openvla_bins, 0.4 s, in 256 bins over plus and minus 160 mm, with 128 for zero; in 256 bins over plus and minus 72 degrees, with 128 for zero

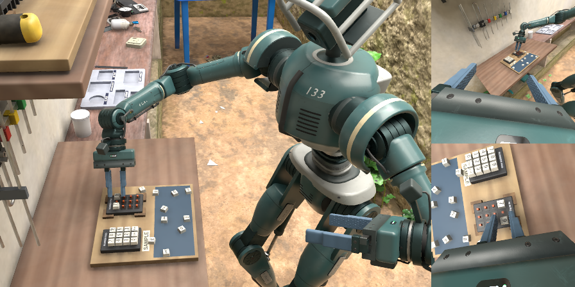R -280 138 1213, 3 100 8, -99 4 -10, 25. L 187 143 726, -84 -5 53, 54 -6 84, 110. Base. Camera 900, 3 -80 -60

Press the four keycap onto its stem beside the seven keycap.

163 130 108 135 129 130 59 128 128 128 128 128 128 255 128 128 128
